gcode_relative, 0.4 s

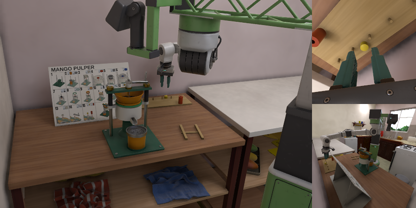R 786 -472 107, 6 -13 -99, 91 42 0, 28. Base. Camera -175 910 703, 55 -74 -40, -79 -61 4

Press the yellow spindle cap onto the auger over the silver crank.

G91 G1 X5.6 Y-23.3 Z-40.6 A-0.1 B-0.2 C3.1 S28.3
